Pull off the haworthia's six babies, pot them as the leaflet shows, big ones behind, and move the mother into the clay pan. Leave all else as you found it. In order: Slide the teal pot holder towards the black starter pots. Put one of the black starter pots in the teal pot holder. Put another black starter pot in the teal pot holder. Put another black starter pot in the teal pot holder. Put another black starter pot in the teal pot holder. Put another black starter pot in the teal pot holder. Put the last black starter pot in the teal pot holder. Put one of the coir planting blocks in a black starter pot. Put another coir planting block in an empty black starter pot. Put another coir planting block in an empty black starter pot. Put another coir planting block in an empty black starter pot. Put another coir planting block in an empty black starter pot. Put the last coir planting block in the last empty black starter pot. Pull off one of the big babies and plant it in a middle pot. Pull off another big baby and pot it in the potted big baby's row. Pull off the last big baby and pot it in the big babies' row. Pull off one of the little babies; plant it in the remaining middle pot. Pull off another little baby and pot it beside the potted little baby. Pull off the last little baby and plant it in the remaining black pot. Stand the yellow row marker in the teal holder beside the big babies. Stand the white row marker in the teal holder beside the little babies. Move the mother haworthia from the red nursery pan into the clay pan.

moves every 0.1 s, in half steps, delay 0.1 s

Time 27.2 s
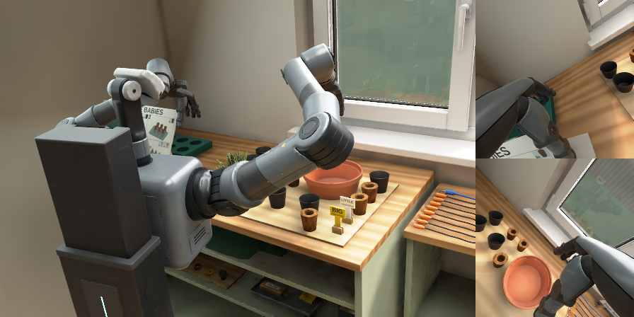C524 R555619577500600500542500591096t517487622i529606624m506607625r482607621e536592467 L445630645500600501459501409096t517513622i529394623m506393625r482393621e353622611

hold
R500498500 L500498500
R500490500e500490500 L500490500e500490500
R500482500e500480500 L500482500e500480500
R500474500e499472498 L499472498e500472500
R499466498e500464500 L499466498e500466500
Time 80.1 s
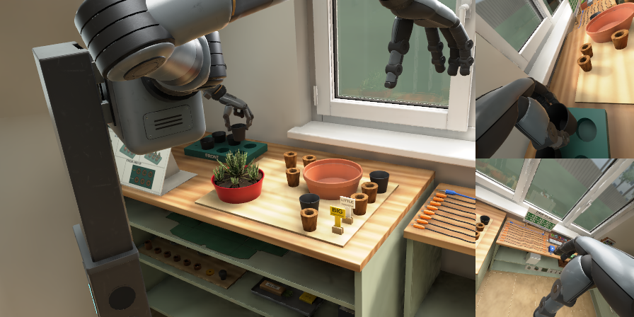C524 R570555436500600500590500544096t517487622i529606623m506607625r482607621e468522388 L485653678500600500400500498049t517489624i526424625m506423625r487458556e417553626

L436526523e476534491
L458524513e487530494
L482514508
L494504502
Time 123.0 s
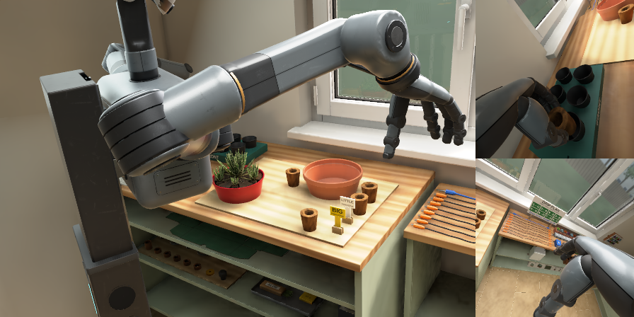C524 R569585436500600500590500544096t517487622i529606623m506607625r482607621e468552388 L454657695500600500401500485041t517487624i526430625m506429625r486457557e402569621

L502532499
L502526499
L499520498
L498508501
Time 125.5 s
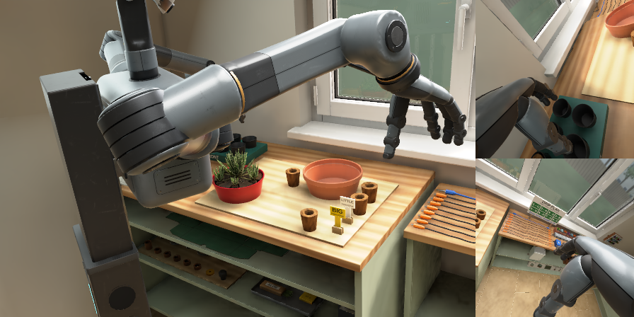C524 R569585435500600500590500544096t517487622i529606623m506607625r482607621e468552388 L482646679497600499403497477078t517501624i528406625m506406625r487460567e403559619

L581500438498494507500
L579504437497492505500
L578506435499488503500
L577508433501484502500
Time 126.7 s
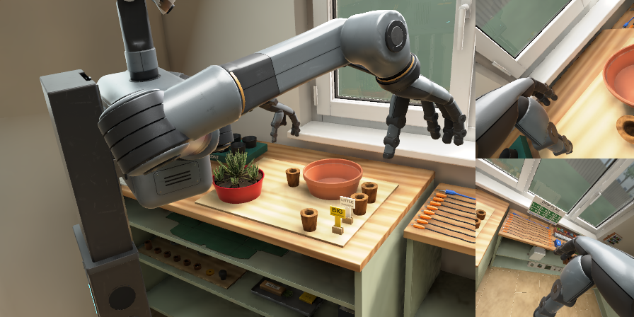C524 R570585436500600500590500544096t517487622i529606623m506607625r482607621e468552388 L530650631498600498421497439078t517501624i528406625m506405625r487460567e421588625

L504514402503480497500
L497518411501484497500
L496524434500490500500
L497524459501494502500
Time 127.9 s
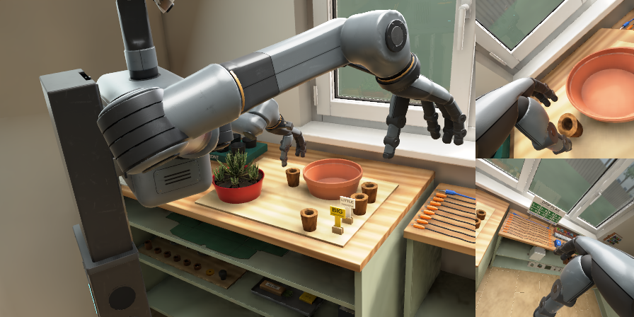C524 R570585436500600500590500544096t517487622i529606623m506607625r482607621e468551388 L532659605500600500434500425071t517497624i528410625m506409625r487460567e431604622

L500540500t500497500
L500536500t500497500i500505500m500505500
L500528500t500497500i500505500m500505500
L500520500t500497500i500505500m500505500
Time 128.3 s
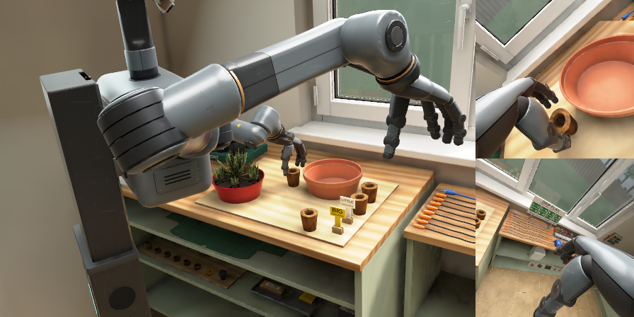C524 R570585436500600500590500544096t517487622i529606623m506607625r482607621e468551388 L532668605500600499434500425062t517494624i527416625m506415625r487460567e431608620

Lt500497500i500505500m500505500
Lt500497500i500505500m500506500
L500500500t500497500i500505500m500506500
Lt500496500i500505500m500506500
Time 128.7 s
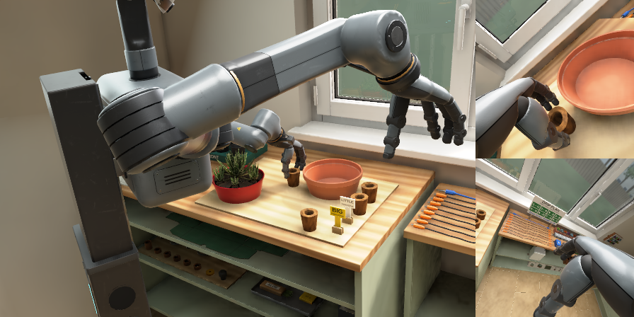C524 R570585436500600500590500544096t517487622i529606623m506607625r482607621e468551388 L532670605500600499434500425052t517490624i526422625m506422625r487460567e431609619

Li500505500m500506500
Lt500496500i500505500m500506500
Lt500496500i499505500m500506500
Lt500500499i499505500m500501500
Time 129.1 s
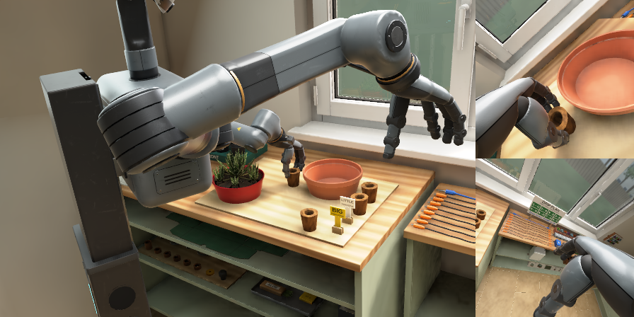C524 R570585436500600500590500544096t517487622i529606623m506607625r482607621e468551388 L532670605500600499434500425043t517487624i526428625m506428625r487460567e431609619

Li500503500m500500499
L498496501t500494500m500503499
L500480500t500489499i500502499m500505498r500500497
L500462500t501486499i500504499m500506498
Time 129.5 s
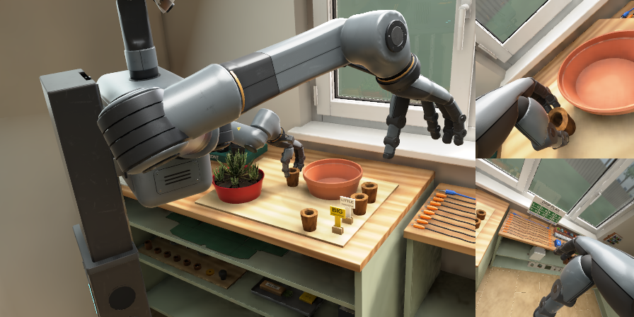C524 R570585436500600500590500544096t517487622i529606623m506607625r482607621e468551388 L532669605500600499434500425042t517488624i526429625m506429625r487460567e431609620

L499448503t501490499i500504499r500500497e500472513
L496440508500502500500r500500497
L484446530500506500500r500500497
L472462557501510502500t500490499r500500497
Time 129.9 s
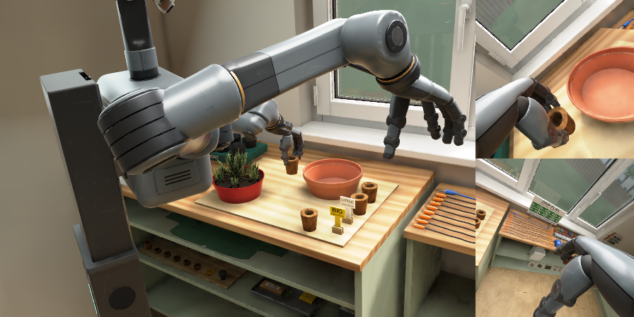C524 R570585435500600500590500544096t517487622i529606623m506607625r482607621e468552388 L530656608500600500432500426041t517486623i526429625m506429624r487459562e428601623

L462470579500514500500
L456472592500518500500t500489499i500505499m500506499r500500497
L453478595498522501500e434408502
L453480597498526501500r500499498e442404495
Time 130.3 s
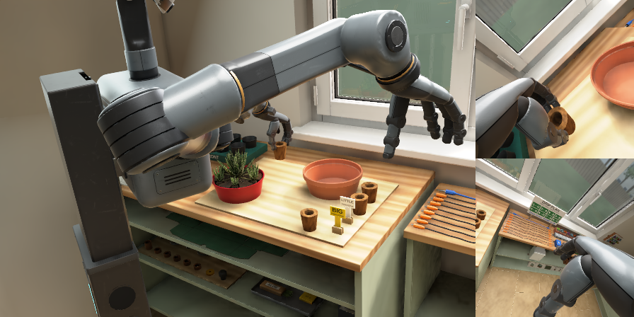C524 R569585436500600500590500544096t517487622i529606623m506607625r482607621e468551388 L521651627499600499423499436041t517486623i526429625m506429625r487459559e413584625

L453480597499526498500t501489499r500499498e457408489
L453482597499526498500e466422486
L454482599500522500500
L454484599500518500500r500499499
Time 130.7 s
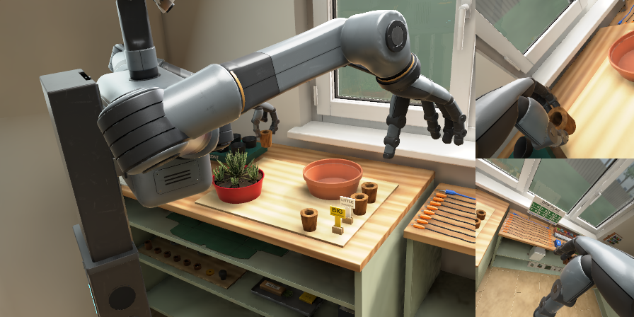C524 R570585436500600500590500544096t517487622i529606623m506607625r482607621e468551388 L512647646500600499413499451040t517486623i526429625m506429625r487458557e406570623

L452484599500512500500
L451488597500508500500
L449494596
L448498594502502499500
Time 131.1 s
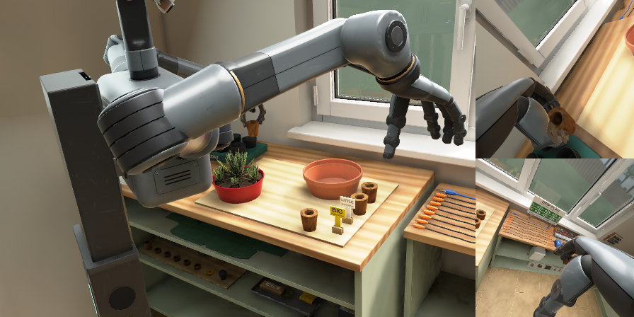C524 R570585436500600500590500544096t517487622i529606623m506607625r482607621e468551388 L500644670500600499409499458040t517486623i526429625m506429625r486458556e405563621

R500500500 L446504593502504499500
L445512591500504500500
L446522587500506500500
L448528580501508502500
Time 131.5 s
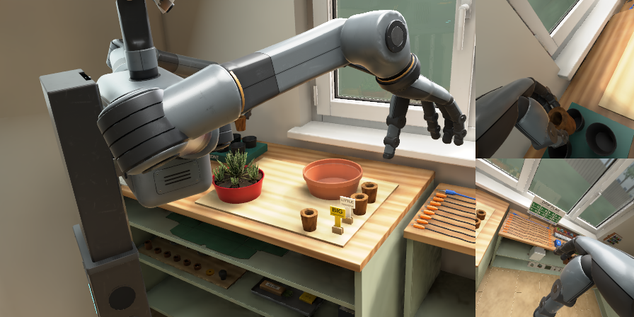C524 R570585435500600500590500544096t517487622i529606623m506607625r482607621e468551388 L489646688500600499408500460041t517486623i526429625m506429625r486458556e406566622

L458532560
L474530536
L488516516502500499500
hold
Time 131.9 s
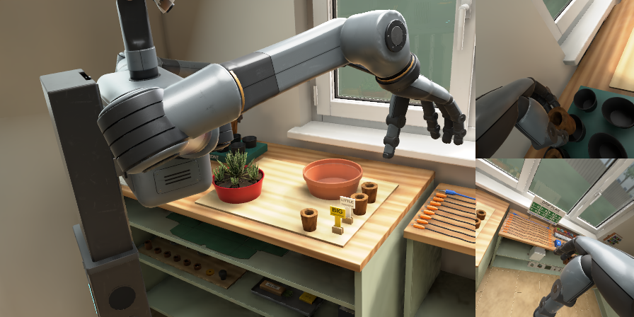C524 R570585436500600500590500544096t517487622i529606623m506607625r482607621e468551388 L481653700500600499407500463041t517486623i526429625m506429625r486458556e409576624

L499500498
hold
L500502500
L501512502
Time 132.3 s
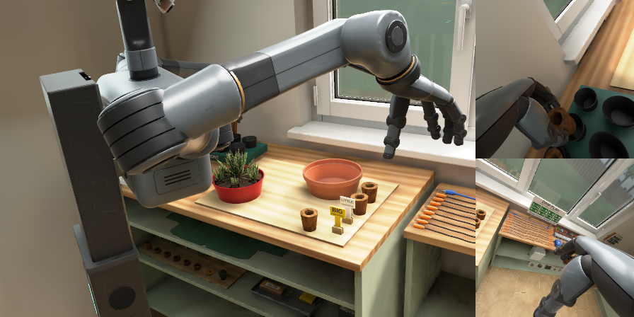C524 R570585436500600500590500544096t517487622i529606623m506607625r482607621e468551388 L481653699500600500407500463041t517486623i526429625m506429625r486458556e409576624

L501522502
L503530501
L501534502
L500536500
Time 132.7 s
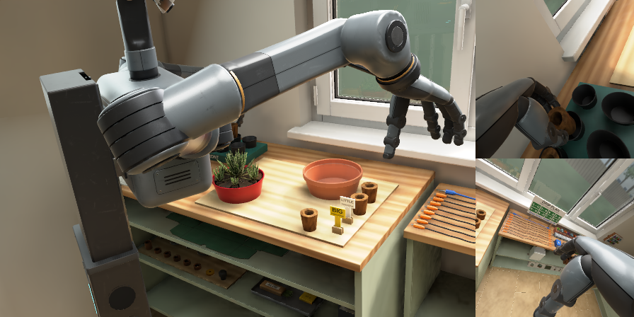C524 R570585436500600500590500544096t517487622i529606623m506607625r482607621e468551388 L482658700500600500407500463041t517486623i526429625m506429625r486458556e411579624

L500534500
L500526500
L500518500
L500508500
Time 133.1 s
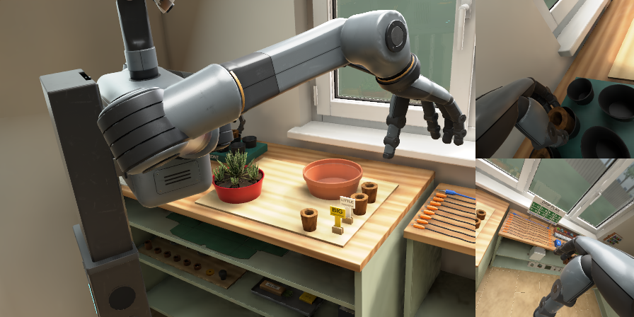C524 R570585436500600500590500544096t517487622i529606623m506607625r482607621e468551388 L482665700500600500407500463041t517486623i526429625m506429625r486458556e412585624

L500502500
hold
Lt502489499m500507497
Lt501492499i500503499m500505498
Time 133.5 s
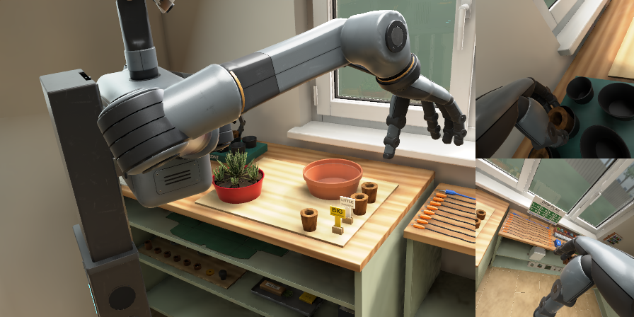C524 R570585436500600500590500544096t517487622i529606623m506607625r482607621e468551388 L481665700500600500407500463041t517486623i526429625m506429625r486458556e413585624

L500502500t500497500i500501500m500502500
Lt499500500i500499500m500499501
L500502500t499501500i500498500m500498500
Lt500502500i500498500m500498500
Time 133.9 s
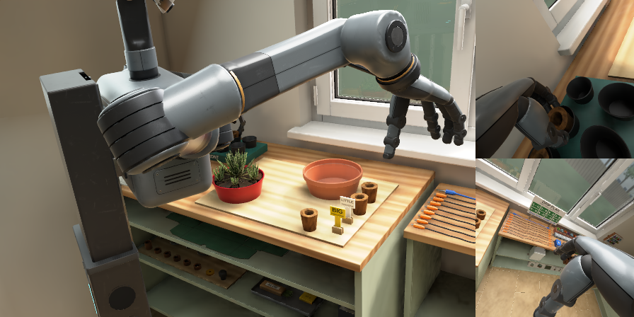C524 R570585435500600500590500544096t517487622i529606623m506607625r482607621e468551388 L482665700500600500407500463043t517488624i526428625m506428625r486458556e413585624

Lt500502500i500497500m500497500
L500498500t500505500i501493500m500492500r500501502e503490501
L499482498t500509500i501487500m500483500r500501505
L501464497t500513500i502483500m500478499r500502508
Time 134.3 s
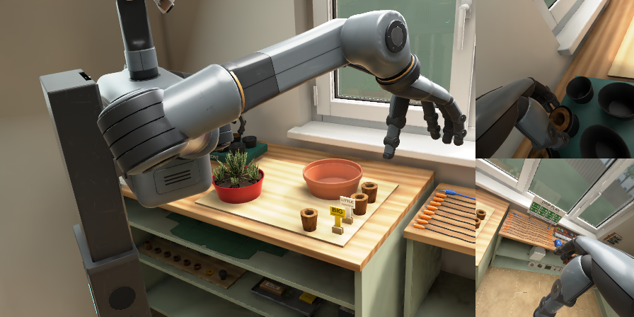C524 R570585436500600500590500544096t517487622i529606623m506607625r482607621e468552388 L481665700500600500407500463052t517491624i526423625m506422625r487458557e413584625

L507458489i501486500m500485499
L517462474t500505500m500494500r500501505
L534472449t500499500r500500503
L548482428500502500500
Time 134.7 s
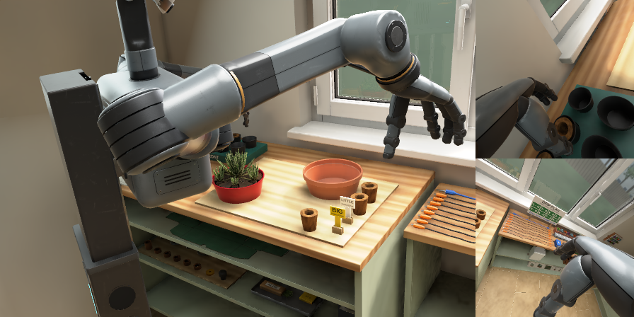C524 R569585436500600500590500544096t517487622i529606623m506607625r482607621e468552388 L484657696500600500407500463080t517503624i528407625m506405624r487460565e410578624

L555488415m500501500
L556490413500504500500r500500501
L559492414499504498500
L561494414499504498500
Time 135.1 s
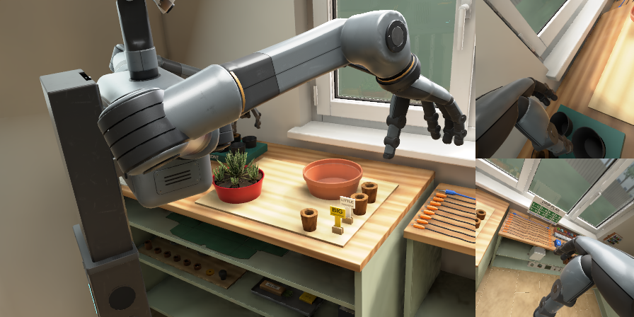C524 R570585435500600500590500544096t517487622i529606623m506607625r482607621e468552388 L497654677500600501406500465078t517501624i528407625m506406625r487460567e407570623

L561496414499506498500
L559500414499506498500
L561500415501506496500
L563500415501506496500
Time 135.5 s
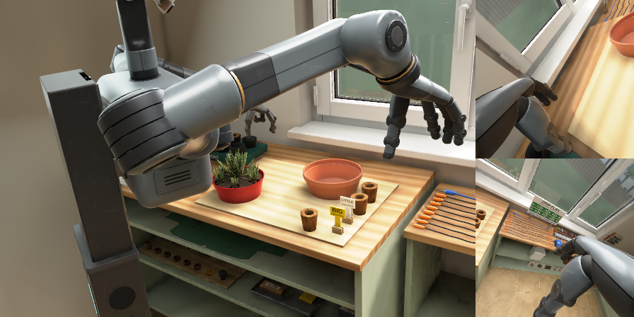C524 R570585436500600500590500544096t517487622i529606623m506607625r482607621e468552388 L512653656502600501405502470078t517501624i528407625m506406625r487460567e408572623

L561502415501506497500
L562506417499506498500
L564506417499504498500e536544507
L564506417e544552505
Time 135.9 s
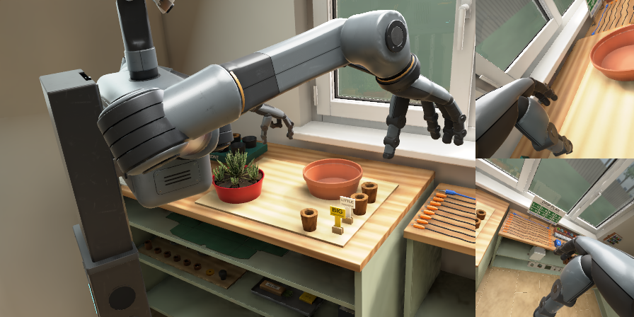C524 R569585436500600500590500544096t517487622i529606623m506607625r482607621e468552388 L524654640503600501404503473078t517501624i528407625m506406625r487460567e412579625

L562508417e549560501
L561508415500500500500e554558498
L564506417501498502500
L564506417499496503500
